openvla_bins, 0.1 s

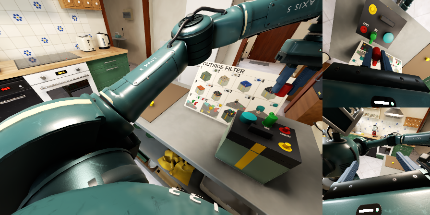R 309 9 38, -89 -23 40, 40 -81 43, 110. L 358 -53 314, 0 78 63, -92 -25 30, 23. Base. Head 48 39. Camera 454, 0 -78 -63

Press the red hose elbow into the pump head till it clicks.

128 128 128 128 128 128 255 136 140 125 128 139 137 0 128 128 128 128 128
